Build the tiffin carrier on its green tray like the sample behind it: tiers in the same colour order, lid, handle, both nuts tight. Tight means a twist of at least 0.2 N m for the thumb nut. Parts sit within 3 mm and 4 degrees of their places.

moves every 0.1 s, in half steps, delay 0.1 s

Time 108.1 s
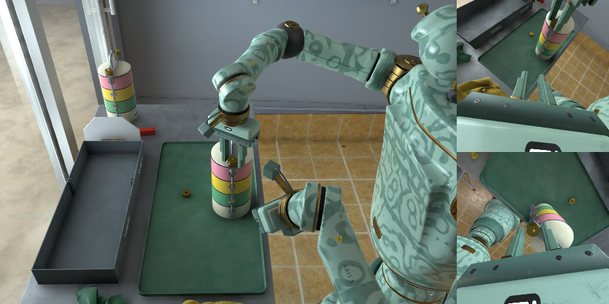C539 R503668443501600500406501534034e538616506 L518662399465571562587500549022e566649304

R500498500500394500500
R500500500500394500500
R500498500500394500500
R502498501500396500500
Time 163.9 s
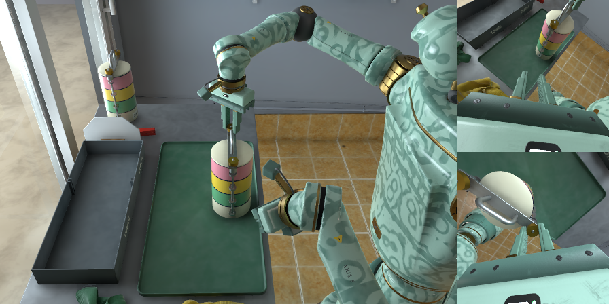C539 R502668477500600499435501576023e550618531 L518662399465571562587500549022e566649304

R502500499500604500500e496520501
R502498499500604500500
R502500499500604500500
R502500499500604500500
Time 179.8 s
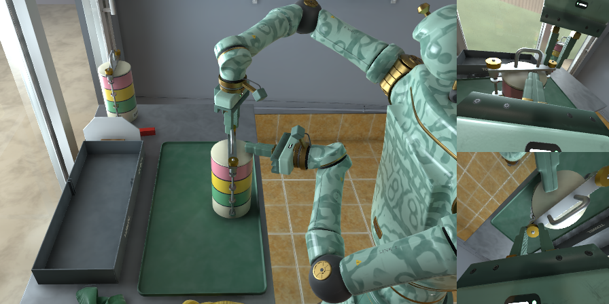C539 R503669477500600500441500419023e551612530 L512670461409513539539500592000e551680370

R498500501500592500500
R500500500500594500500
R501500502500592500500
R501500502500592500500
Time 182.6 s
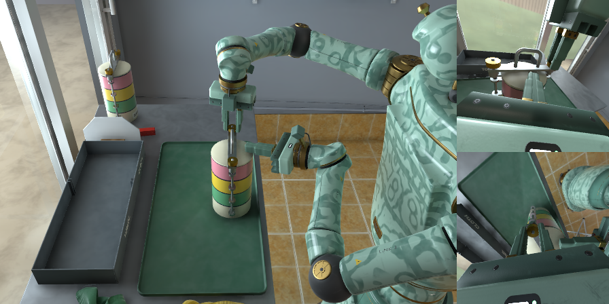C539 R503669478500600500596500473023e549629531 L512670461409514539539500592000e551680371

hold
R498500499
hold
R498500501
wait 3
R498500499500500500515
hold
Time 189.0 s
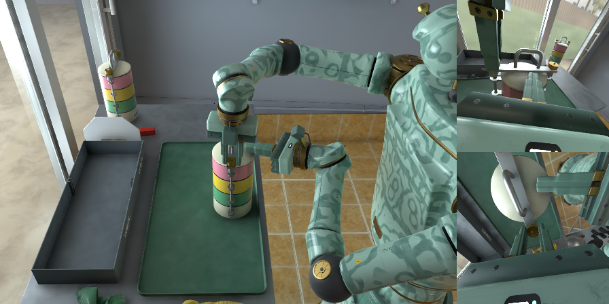C539 R502669444500600500599500483023e536630506 L512670461409514539539500592000e551680370

hold
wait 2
R499500498500514500500
R499500498500524500500
R498500499500520500500
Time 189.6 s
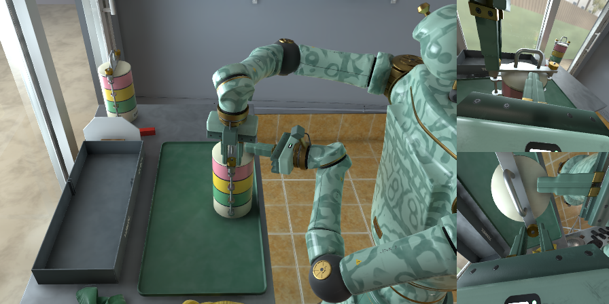C539 R503669444500600500598500478023e536630506 L512670461409514539539500592000e551680370

hold
hold
R498500499500504500511
hold
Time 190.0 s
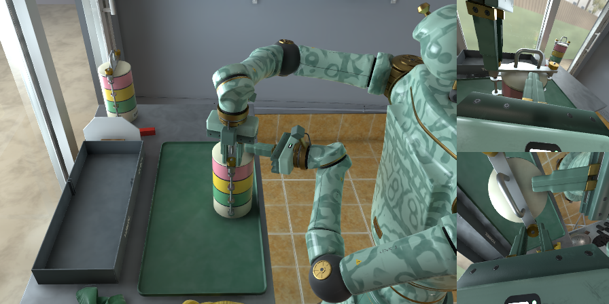C539 R503669444500600500596500473023e536630506 L512670461409514539539500592000e551680370

hold
hold
R498498501 L496518501
R498478501 L500500500
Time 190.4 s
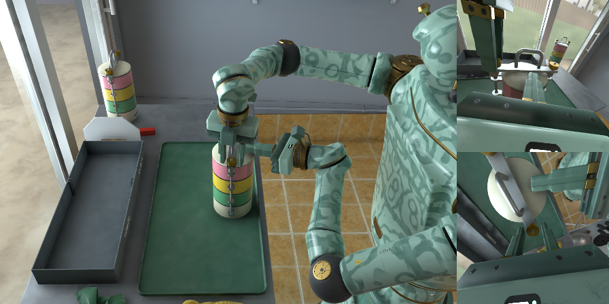C539 R502668444500600500596500472034e536630506 L512670461409514539539500592000e551680371

R498454501 L503476497
R501438504 L515446486
R503432510 L531428475
R502434532 L539426467
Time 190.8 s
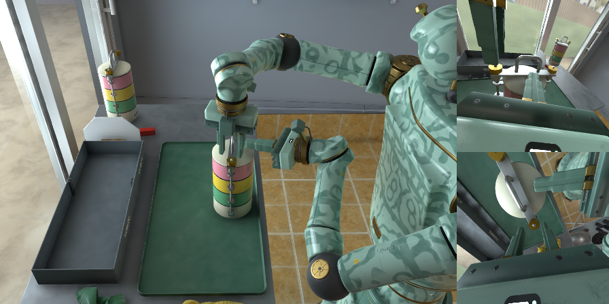C539 R502658445500600500596500472034e537621505 L514662459409517539539500592000e551680372

R500440556 L540428463
R499444575 L540428463
R498446581 L538432465
R499448583 L532446471
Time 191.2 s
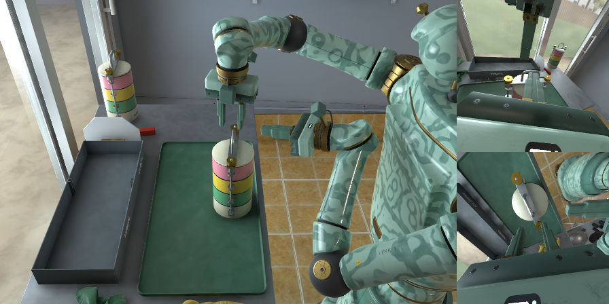C539 R502644458500600500596500472034e542612515 L522646451410517539540500592000e554682377

R498450581 L523462477
R498450581 L512480489
R499452577 L503492497
R500460562500500500500
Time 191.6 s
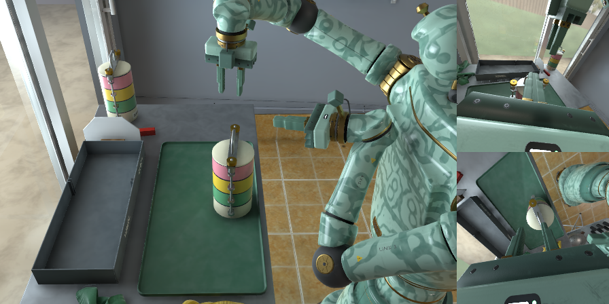C539 R501633476500600500596500472034e550604524 L526639447409517539540500592000e555682381

R501472543
R502486522
hold
hold
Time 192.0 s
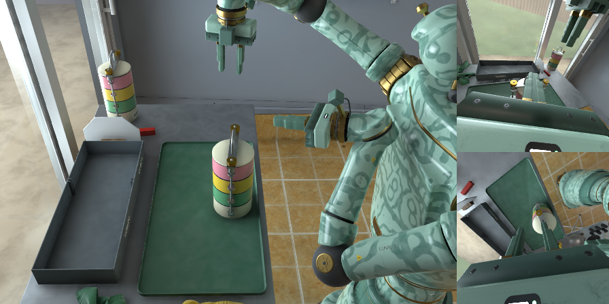C539 R501628484500600499596500472034e553602526 L527639447409517539539500592000e555682381

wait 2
L502500499
R504500499
L502500501
hold
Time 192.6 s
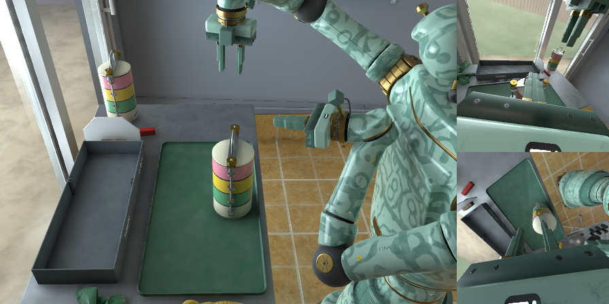C539 R502628484500600500596500472034e553602526 L527639447409517539539500592000e555682381

hold
hold
L499500498500500500540
hold
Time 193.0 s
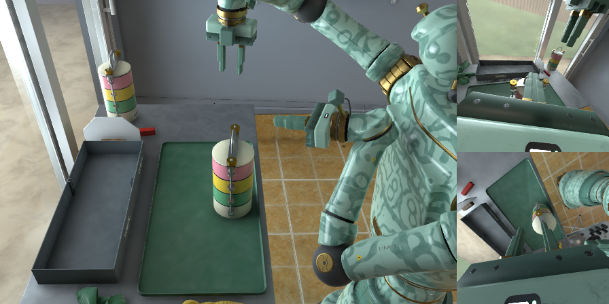C539 R502628484500600500596500472034e553602526 L527639447409517539539500592015e555682381

hold
hold
hold
hold
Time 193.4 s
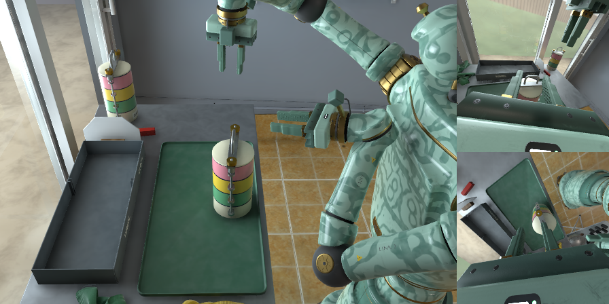C539 R502628484500600500596500472034e553602526 L527639447409517539539500592040e555682381

hold
hold
hold
hold
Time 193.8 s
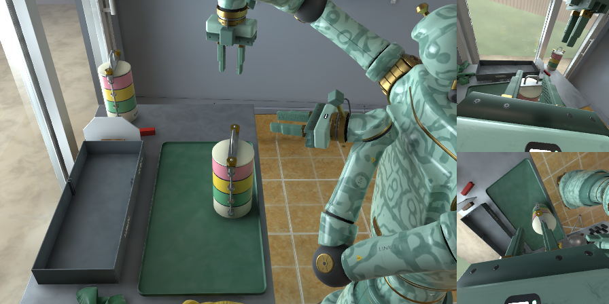C539 R502628484500600500596500472034e553602526 L526639447409517539539500592040e555682381

hold
hold
hold
hold
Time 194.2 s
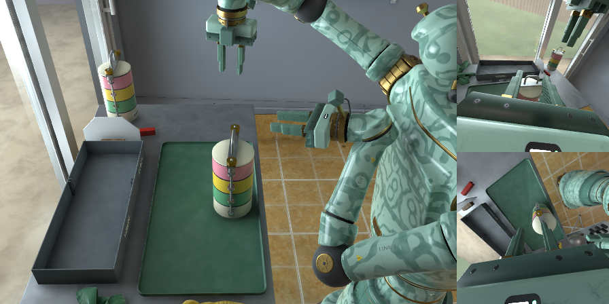C539 R502628484500600500596500472034e553602526 L526639447409517539539500592040e555682381

done
